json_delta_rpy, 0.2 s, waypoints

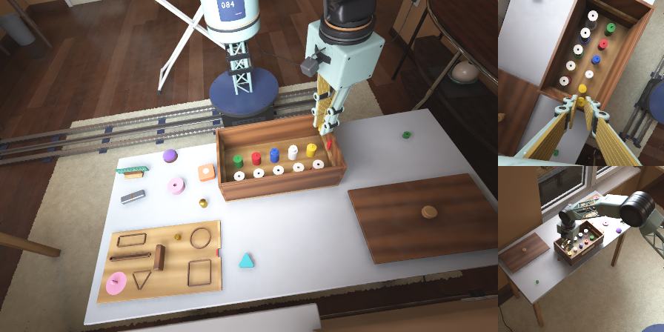R 951 176 882, -1 1 -100, -96 -27 1, 20. Camera 1353 -27 1363, -54 -2 -84, 13 99 -10

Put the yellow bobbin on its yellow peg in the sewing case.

{"arm": {"position": {"x": 1.6, "y": -18.7, "z": -31.0}, "rotation": {"roll": -0.6, "pitch": -0.4, "yaw": -1.5}, "grip": 0.07}}
